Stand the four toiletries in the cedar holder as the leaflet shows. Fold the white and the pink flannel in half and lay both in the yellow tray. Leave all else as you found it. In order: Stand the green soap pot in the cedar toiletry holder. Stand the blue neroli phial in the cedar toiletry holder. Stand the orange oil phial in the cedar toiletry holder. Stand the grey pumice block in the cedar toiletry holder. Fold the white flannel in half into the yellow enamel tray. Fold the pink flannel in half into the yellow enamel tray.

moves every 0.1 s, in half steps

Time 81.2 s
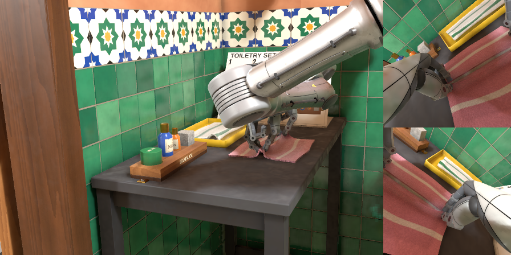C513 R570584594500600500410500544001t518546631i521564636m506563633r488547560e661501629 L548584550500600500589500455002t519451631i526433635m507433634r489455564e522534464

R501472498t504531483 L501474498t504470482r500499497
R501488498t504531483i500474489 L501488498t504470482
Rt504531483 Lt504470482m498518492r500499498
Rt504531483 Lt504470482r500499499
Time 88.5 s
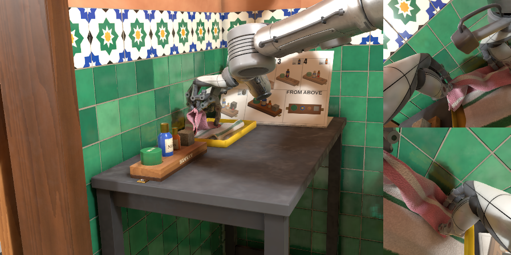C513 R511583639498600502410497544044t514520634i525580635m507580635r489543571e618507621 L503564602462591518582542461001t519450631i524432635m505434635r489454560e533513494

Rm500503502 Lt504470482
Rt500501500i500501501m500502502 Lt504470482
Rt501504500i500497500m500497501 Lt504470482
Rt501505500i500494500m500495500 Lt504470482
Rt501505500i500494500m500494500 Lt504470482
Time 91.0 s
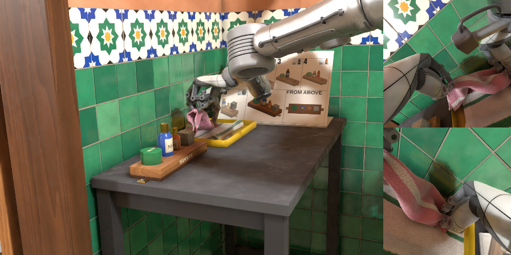C513 R511584639498600501410498544008t515530635i526553635m507555636r489543567e617507621 L503564602462591518582542461001t519450631i524432635m505434635r489454560e532513494

R502484496t506546479r500500497 Lt504470482
R503474499t506546479m497478487r500501497 Lt504470482
R504466502t506546479r500501497 Lt504470482
R504464502t506546478 Lt504470482
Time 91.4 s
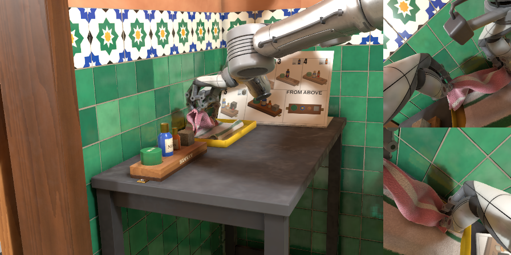C513 R511580639498600501410498544007t515530635i526553635m507554636r489544563e618505621 L503564602462591518582542461001t519450631i524432635m505434635r489454560e532513494

R504464500t506546478m497478486r500501498 Lt504470482
R503474499t506546479 Lt504470482
R501486498t506546479r500501499 Lt504470482
Rt506546478r499502499 Lt504470482
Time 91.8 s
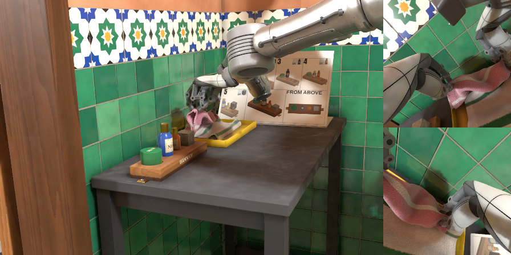C513 R511575640498600501410498544007t515531635i526553635m507554636r489545561e619503622 L503564602462591518582542461001t519450631i524432635m505434635r489454560e532513494

Rt506546478 Lt504470482
Rt506546478 Lt504470482
Rt506546478 Lt504470482
Rt506546478 Lt504470482
R501496494t506546478 Lt504470482
Rt506546478 Lt504470482
Rt506546478 Lt504470482
Rt506546478 Lt504470482
Rt506546478 Lt504470482
R503500495t506546478 L500496496t504470482
R501510494t506546478 L496488496t504470482
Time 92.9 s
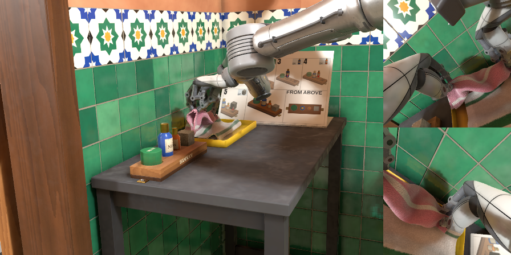C513 R511575640498600501410498544007t515531635i526553635m507554636r488547560e619503622 L503564602462591518582542461001t519450631i524432635m505434635r489454560e532513494

R500520491t506546478 L489482495t504470482
R499526493t506546478 L487480495t504470482
R500526496t506546478 L485480495t504470482
R503524495t506546478 L487480495t504470482
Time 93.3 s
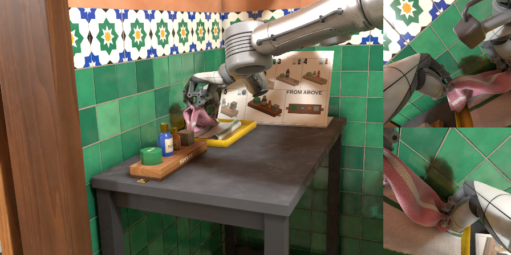C513 R511580639499600501410498544007t515531635i526553635m507554636r488547560e618505621 L500561601462591518582542461001t519450631i524432635m505434635r489454560e531512493

R502520492t506546478 L491482495t504470482
R501512494t506546478 Lt504470482
Rt506546479 Lt504470482
Rt506546479 L499498497t504470482
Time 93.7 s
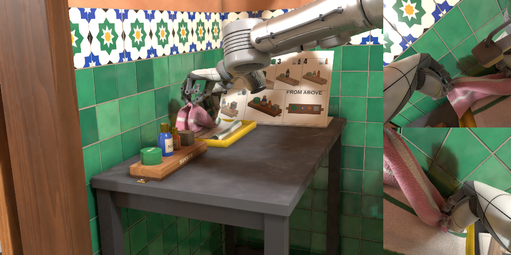C513 R511583639498600501410498544007t515531635i526553635m507554636r488547560e617507621 L499559601462591518582542461001t519450631i524432635m505434635r489454560e530510493

Rt506546478 Lt504470482
Rt506546478 Lt504470482
Rt506545480i493480490m497479487 L502498496t504470482
Rt503532488i497492496m498491493r501498503 Lt504470482
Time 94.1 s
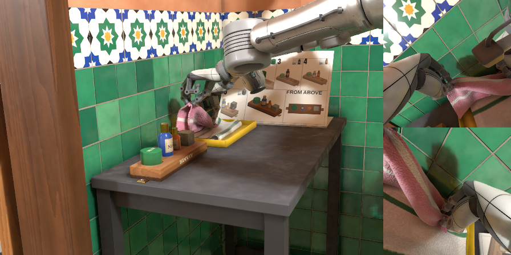C513 R511583639498600501410498544007t515531635i526553635m507555636r488547560e617507621 L498559601462591518582542461001t519450631i524432635m505434635r489454560e530511493

Rt500506498i501514501m500514499r501497507 Lt504470482
Rt498489499i500523500m500526499r501497510 Lt504470482
Rt498485500i499528500m501525499r500498507 Lt504470482
Rt497483500i498522498m500519499r500500504 Lt504470482
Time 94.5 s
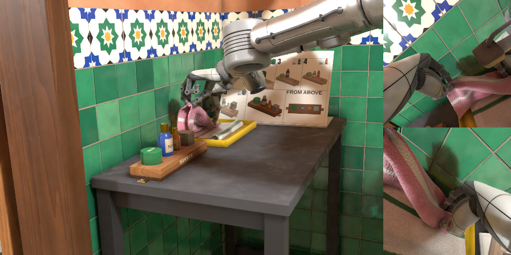C513 R511584639498600501410498544036t514524634i526576636m507578635r490543570e617507621 L498559601462591518582542461001t519450631i524432635m505434635r489454560e530511493

Rt498489500i499508499m500507500 Lt504470482
Rt499493500i500503500r500500501 Lt504470482
R501496498m500503501 Lt504470482m501518491
R499488497 Lt504470482
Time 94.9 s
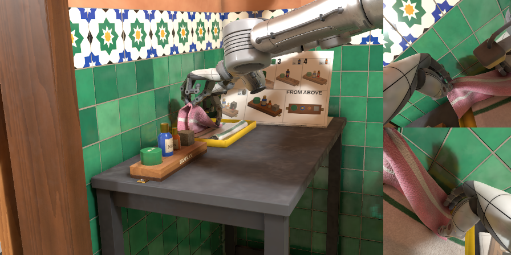C513 R511583639498600501410498544052t513515634i525583635m507583635r489543571e618507621 L498559601462591518582542461001t519450631i524432635m505434635r489454560e530511493

R501478498t501507500i500499500m500499500 Lt504470482
R501472498t501516498i500495499m500495499r500500497 Lt504470483
R502472496t502525496i499490499m500490498 Lt504470483
R500474496t500498501i500501501m500501501r500500501 Lt504470483i498522492
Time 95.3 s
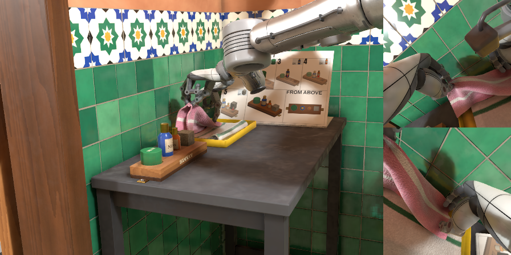C513 R511579639498600501410498544032t515530632i525578634m507578634r489543569e618505622 L498559601462591518582542461001t519450631i524432635m507433635r489454560e530511493

R502476496 Lt504470482
R502484496t498487502 Lt504469482
Lt504469482i498522491
Lt504469482
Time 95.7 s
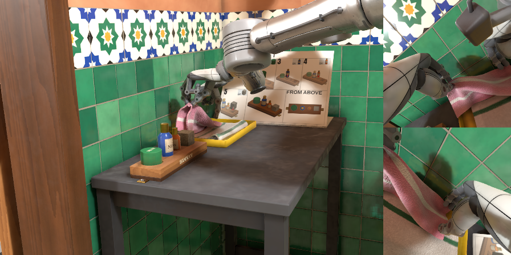C513 R511577639498600501410498544047t513519634i525582636m507582635r489543571e619503622 L498559601462591518582542461001t519450631i524432636m507433635r489454560e530511493

Lt504469482
R500498496t501503500i500497500m500498500 Lt504469482
R497502492498498499500t500505499i500497499 Lt504469482
R495506488t501512499i500493499m500495499r500500498 Lt504469482
R494510486499500497500t500501500i500499500m500499500r499500500 Lt504469482
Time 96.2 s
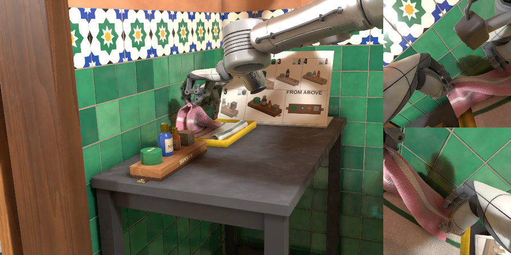C513 R510578638499600500410499543035t515527634i525577635m507579635r489543570e618504622 L498559601462591518582542461001t519450631i524432636m507433635r489454560e530511493

R493510487i500501500r500500501 Lt504469481m498519490
R496512489m500501500r500500501 Lt504469481
R499512493 Lt504469481
R502512496500500500500 Lt504469481
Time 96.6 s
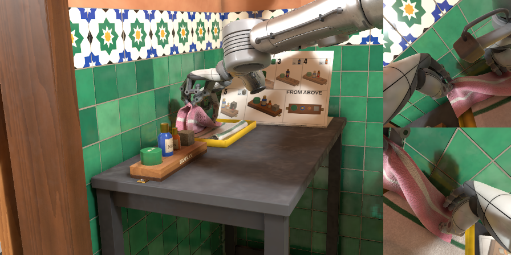C513 R509581636500600500410500544040t514523634i525579635m507580635r489543572e616506620 L498559601462591518582542461001t519450631i524432636m506433635r489454560e530511493

R502510496 Lt504469482
R502506496 Lt504469482
Lt504469482
Lt504469482
Lt504469482
Rt500502500i500499500m500498500 Lt504469482
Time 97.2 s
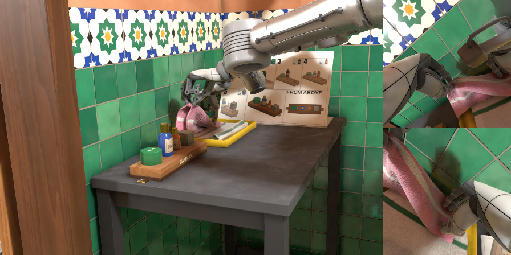C513 R509582636500600500410500544040t514523634i525579635m507579635r489543572e615507620 L498559601462591518582542461001t519450632i524432636m506433635r489454560e530511493

Rt501505500i500496500m500496500 Lt504469482
Rm500496500 Lt504469482
Rt501504500i500496500m500496500 Lt504469481
Rt501503500i500496500m500496500 Lt504469481
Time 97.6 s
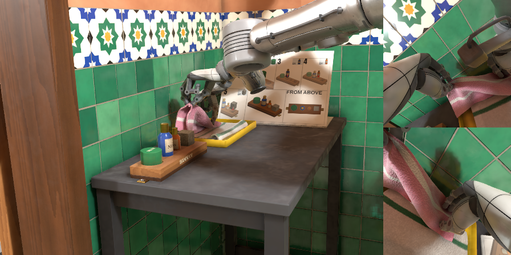C513 R509582636500600500410500544031t515527634i525575635m507575635r489543572e615507620 L498559601462591518582542461001t519450632i524432636m506433635r489454560e530511493

Rt501503500i500496500m500496500 Lt504469482
Rt501504500i500496500m500496500 Lt504469482
Ri500496500m500496500 Lt504469482
Rt501504500i500496500m500496500 Lt504469481
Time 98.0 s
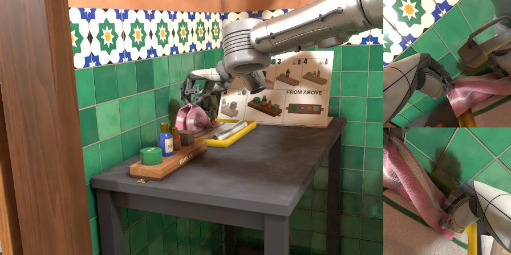C513 R509582636500600500410500544021t515531634i525569635m507569635r489543572e615507620 L498559601462591518582542461001t519450632i524432636m506433635r489454560e530511493

Rt501504500i500496500m500496500 Lt504469481
Ri500496500m500496500 Lt504469482
Rt501504500i500496500m500495500 Lt504469482
Rt501504500i500495500m500495500 Lt504469482
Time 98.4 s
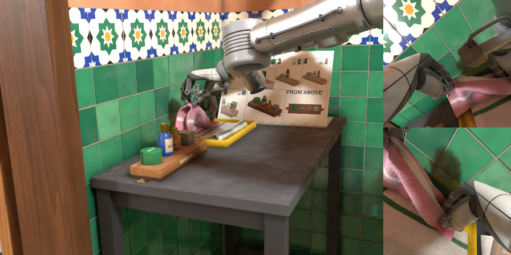C513 R509582636500600500410500544013t516535634i525564635m507564635r489543572e615507620 L498559601462591518582542461001t519450632i524432636m506433635r489454560e530511493

Rt501504500i500495500m500495500 Lt504469481
Rt501505500i500495500m500495500 Lt504469481
Rt501506500i500494500m500494500 Lt504469482
Rt501507499i500493499m500494499 Lt504469482
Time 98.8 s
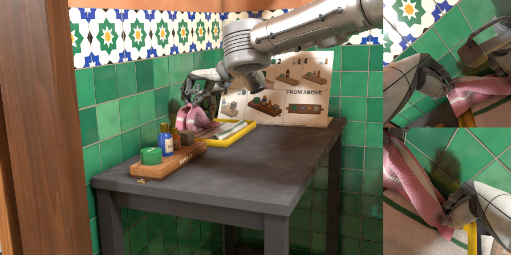C513 R509582636500600500410500544007t516537635i526560636m507560636r489543572e615507620 L498559601462591518582542461001t519450632i524432636m506433635r489454560e530511493

Rt501508499i500492499m500493499 Lt504469482
Rt501504499i499492499m500492499 Lt504469481
Lt504469481
Rt503523492i496490496m499489494r500500498 Lt504469482
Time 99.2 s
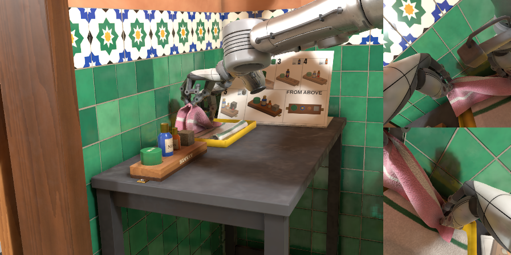C513 R509582636500600500410500544005t516534636i526554636m508556638r489543571e615506620 L498559601462591518582542461001t519450632i524432636m506433635r489454560e530511493

Rt505539484i495484493m498484489r500500497 Lt504469482
Rt507549475i493479489m497479485r500500497 Lt504469482
Rt507547476i492479490r500500497 Lt504469481
R502496496t507546476r500500497 Lt504469481
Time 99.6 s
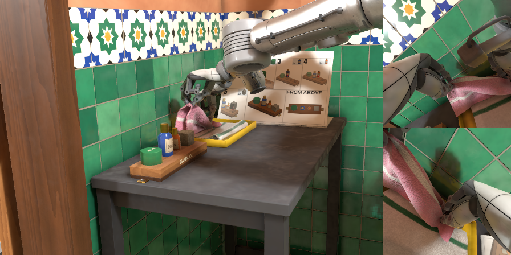C513 R509582636500600500410500544001t516538635i527555636m506556636r489543567e615506620 L498559601462591518582542461001t519450632i524432636m506433635r489454560e530511493

R502486496t507546476r500500497 Lt504469482
R502476496t507546476r500501497 Lt504469482
R503470499t507546475i492478489r500501497 Lt504469482
R503468499t507546475r500501497 Lt504469481
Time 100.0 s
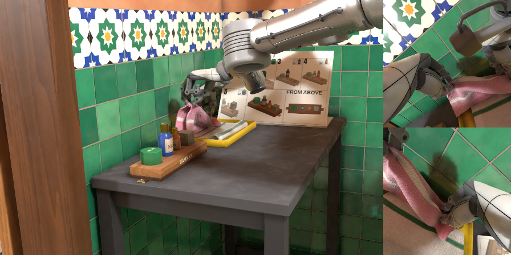C513 R509578637500600500410500544001t516538635i527555636m506556636r489544563e616505621 L498559601462591518582542461001t519450632i524432636m506433635r489454560e530511493

R504468502t507546475r500501497 Lt504469481
R504472502t507546475 Lt504469482
R503482499t507546475r500501499 Lt504469482
R502490496t507546475r500502499 Lt504469482
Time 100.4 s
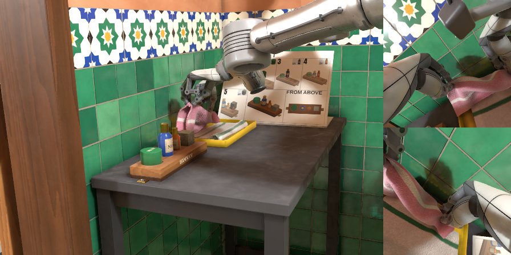C513 R510574637500600500410500544001t516538635i527555636m506556636r489546561e617502622 L498559601462591518582542461001t519450632i524432636m506433635r489454560e530511493

Rt507546475 Lt504469481
Rt507546475 Lt504469481
Rt507546475 Lt504469482
R501494498t507546475 L502496496t504469482
R504480502502500505500t507546475 L500492500t504469482
R508466506504500509500t507546475 L496488503t504469481
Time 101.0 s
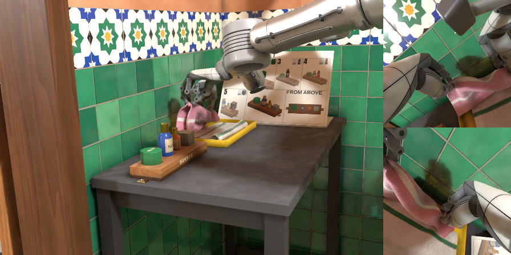C513 R510572638498600501410498544001t516538635i527555636m506556636r489547560e618501622 L498558602462591518582542461001t519450632i524432636m506433635r489454560e530510493

R511458510507500513500t507546475 L497484505t504469481
R512456511506500514500t507546475 L497482505t504469482
R511456510506500514500t507546475 L496482504t504469482
R512456513507500513500t507546476 L494482504t504469482
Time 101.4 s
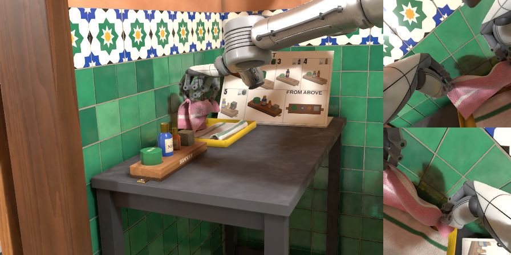C513 R511563641488599505411487543001t516538635i527555636m506556636r489547560e625497625 L497555603462591518582542461001t519450632i524432636m506433635r489454560e531509495

R511456514507500513500t506546476 L495482506t504469481
R511458514506500514500t506546476 L495482506t504469481
R512460515506500514500t506546476m498478486 L496482504t504469482
R513462518505500512500t506546476 L497484505502502501500t504469482
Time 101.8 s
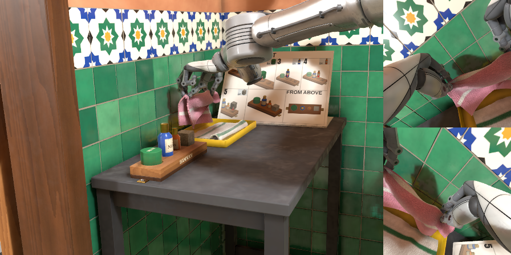C513 R513555645479597510412477542001t517539635i527555636m507556636r489547560e631494627 L496552605462591518582542461001t519450632i524432636m506433635r489454560e532507496

R514464516505500512500t506545476i492477489 L498486504t504469482
R512470513504502509500t506545476 L497488501t504469481
R506482505504500506500t506545476 Lt504469481
Rt506545476 Lt504469482
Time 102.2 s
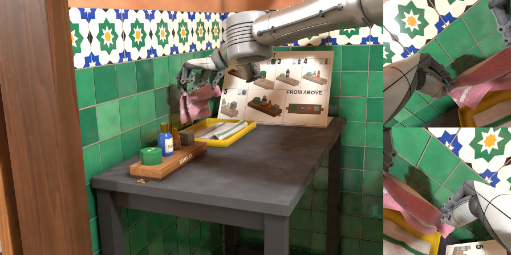C513 R515550648474596513414471542001t517539635i527556636m507556636r489547560e635492628 L495551606462590519581543460001t519450632i524432636m506433635r489454560e532506496

Rt506546476 Lt504469482
R502498496t506545476 Lt504469482
Rt506545476 Lt504469481
Rt506545476 L502496496t504469481
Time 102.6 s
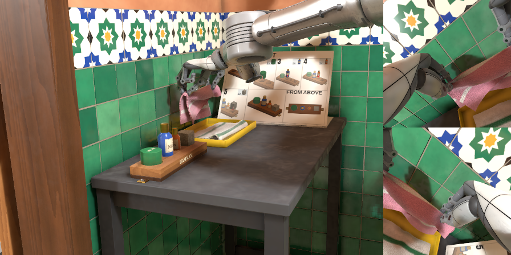C513 R515551648474596513414471542001t517539635i527556636m507556636r489547560e635492628 L495551606462590519581543460001t519450632i524432636m506433635r489454560e532506496

Rt506546476 Lt504469482
Rt506546476 L500496496t504469482
Rt506545476 Lt504469482
Rt506545476 Lt504469481
Rt506545476 Lt504469481
Rt506546476 Lt504469482
Rt506546476 Lt504469482
Rt506545476 Lt504469482
R511494488t506545476 L511494488498498499500t504469481e500492500
R527490473499502497500t506545476 L523490476497498496500t504469481e490490493
R547486456498502495500t506546476 L542486461497500496500t504469482e479492480
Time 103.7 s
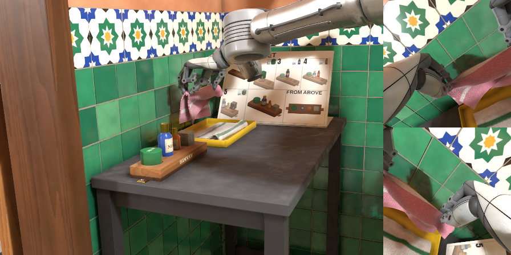C513 R517550646474596512414471542001t517539635i527556636m507556636r489547560e637491629 L497550605463591518582541460001t519450632i524432636m506433635r489454560e530505495

R559482445496500494500t506546476 L558484447498500495500t504469482e472500468
R566482437496500494500t506546476 L567482438498500495500t504469481e472500468
R569484434496500491500t506546476 L569484434496500494500t504469481e475502469
R571490431496500491500t506546476 L570490432496500496500t504469481e480508472
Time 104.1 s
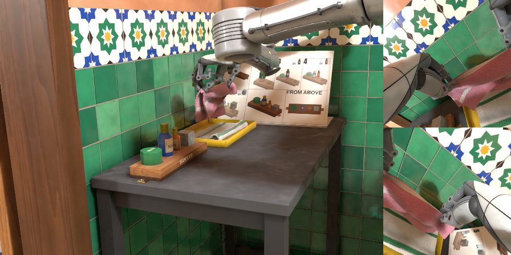C513 R530547634478597511413476543001t517539635i527556636m507556636r489547560e648486630 L510547593466592517583539460001t519450632i524432636m506433635r489454560e524504488

R570498428496500491500t506546475 L571498431496500496500t504469481e484514474
R571504426496500491500t506546475 L572506429496498496500t504469482e487518473
R570510423496500491500t506546475 L572512424495498493500t504469482e491524478
R570514423496500491500t506546475 L572516424t504469481e492526476
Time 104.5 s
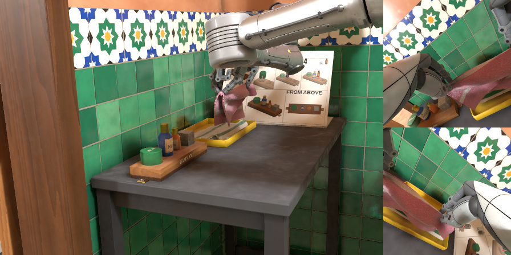C513 R544548620483598508412481544001t517539635i527556636m507556636r489547560e656482630 L524548579468594516584535459001t519450632i524432636m506434635r489454560e520508481

R568518423494498490500t506546475 L571516426496500494500t504469481e497528480
R562520431496498491500t506546475 L563520433496500494500t504469481e499528484
R551526443496500491500t507546475 L552528446495500493500t504469481
R539534455t507546475 L540534457t504469481
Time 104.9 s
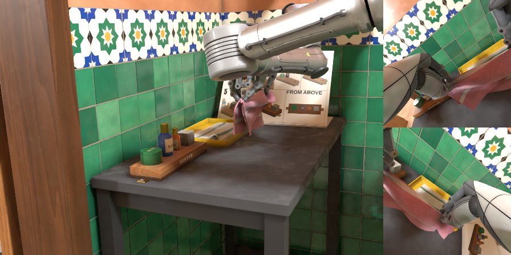C513 R557552606488599506411487544001t516539635i527555636m507556636r489547560e661482630 L537552566472595514586531459001t519450632i524432636m506434635r489454560e519514477

R531540462496500494500t507546475 L534540464496500496500t504469481
R531540464496500494500t507546475 L532536467496500496500t504469481
R535536466498500495500t507546475 L534530468496500494500t504469481e507524495
R539530468498500495500t507546476 L537518472498500495500t504469481e507518499
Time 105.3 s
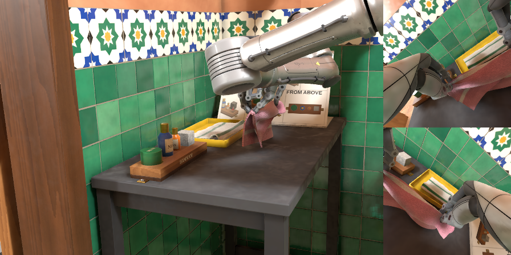C513 R562560600492600504411491544001t516539635i527555636m507556636r489547560e661485630 L543559560475596512586528458001t519450632i524432636m506434635r489454560e521520475

R540528469t507546476 L536512473498500495500t504469481i498522491e507516499
R540526471497500496500t507546475 L537506476496500494500t504469481
R540528471497498496500t507546475 L536506478t504469481e507504508
R539530472498500495500t507546476 L536506478497500496500t504469481e503490513
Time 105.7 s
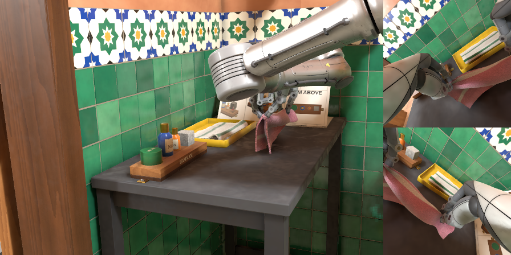C513 R571567594494600502410494544001t516539635i526555636m507556636r489547560e664487630 L551562554479597510587524457001t519450632i526433636m505434635r489454560e522523475

R538534474t507546476 L534506481497500496500t504469481e500476518
R535536475500500496500t507546476 L532506485496500494500t504469481e499472520
R535538475498498495500t507546476 L531508487496500494500t504469481e499470520
R531538478t507546476 L529508488496500494500t504469481e502474519
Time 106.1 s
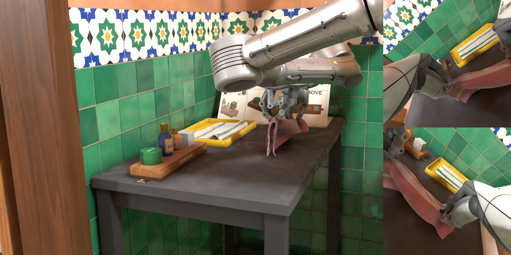C513 R578573590497600502410496544001t516539635i526555636m507556636r489547560e665491630 L557563552481598509588521457001t519450632i526433635m505434635r489454560e522518479

R529538479497500496500t507546476 L525508490t504468481m500518491e503478517
R525536481t507546476 L522506493497500496500t504468481e503484515
R519534485499500497500t507546476 L520506497499500497500t504468481e506490514
R512532490t507546476 L514504503t504468481e505484516
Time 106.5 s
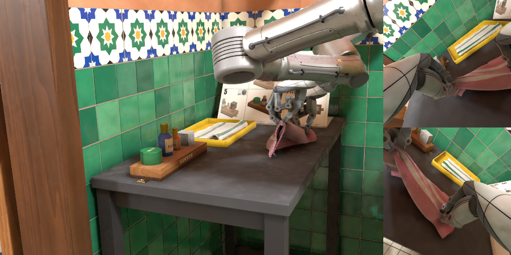C513 R584582586499600500410499544001t516539635i526555636m507556636r489547560e666496629 L563566550484598507589517457001t519450632i526433635m505434635r489454560e523515482

R505528494t507546476 L507502508t504468481e504476518
R504522497t507546476 L503500508t504468481e501480512
Rt507546476 Lt504468481
Rt507546476 Lt504468481
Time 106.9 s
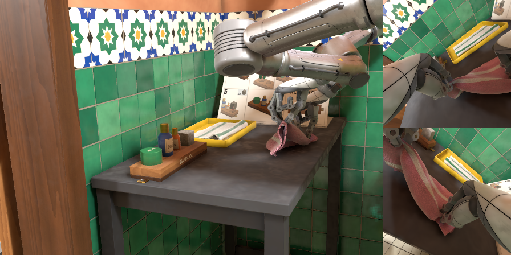C513 R584586585499600500410500544001t516539635i526555636m507556636r489547560e666499629 L564566552484598507589517457001t519450632i526433635m505434635r489454560e524511485

Rt507546476 Lt504468481
R501506498t507546476 Lt504468481
Rt507546476 Lt504468481
Rt507546476 Lt504468481
Rt507546476 L498498499t504468481
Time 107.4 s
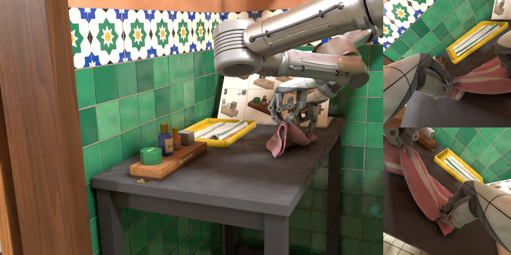C513 R584586585499600500410500544001t516539635i526555636m507556636r489547560e666499629 L564566552484598507589517457001t519450632i526433635m505434635r489454560e524512485

Rt507546476 Lt504468481
Rt507546476 Lt504468481
Rt507546476 Lt504468481
Rt507546476 Lt504468481
Rt506545476i493478489m497479487 Lt504468481
R501502498t503529487i496490495m499491493r500498503 Lt504468481
R501500498t499500497i500511500m500512498r500497507 Lt504468481
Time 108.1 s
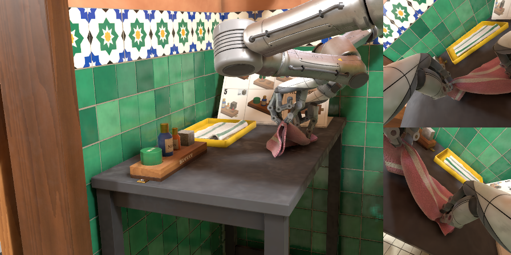C513 R584586585500600500410500544001t516538635i526555636m507556636r489547560e666499629 L563566552484598507589517457001t519450632i526433635m505434635r489454560e524512485

R501498498t497481499i500524499m499522499r500498506 Lt504468481
R501496498t497479499i500522499m499523500r500499506 L501498498t504468481
R501492498t497479500i499518499m499517501r500499505 Lt504468481
R501488498i500507500m500506500 Lt504468481
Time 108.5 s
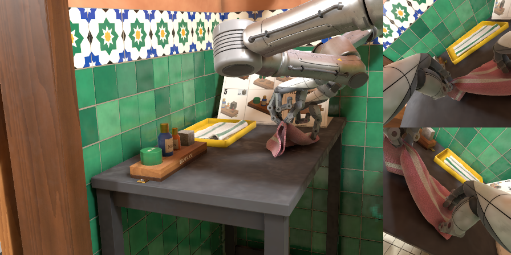C513 R584585585500600500410500544045t513519634i525580635m507582635r489544569e666498629 L563566552484599507589517457001t519450632i526433635m505434635r489454560e524512485

R498478499t500499500i500502500 Lt504468481
R496470500t500503500i500499500m500499500 Lt504468481
R493466501i500499500 Lt504468481
R487470504t500502500 Lt504468481
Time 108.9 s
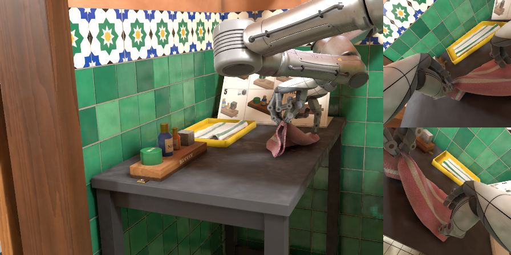C513 R584580586500600500410500544047t513519634i525582635m507582635r489543571e666495629 L563566552484598507589517457001t519450632i526433635m505434635r489454560e524511485

R473480513m500499500e481482502 Lt504468481
R461494523e477494502 Lt504468481
R452504527 Lt504468481
R456510525 Lt504468481
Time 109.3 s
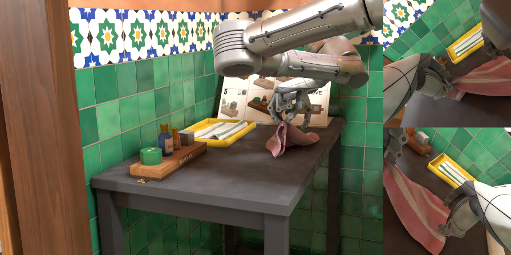C513 R578578589500600500410500544046t513519634i525582635m507582635r489543571e662493630 L563566552484598507589517457001t519450632i526433635m505434635r489454560e524512485

R469516518 Lt504468481
R482522509 Lt504468481
R495526502 Lt504468481
R498528499 Lt504468481
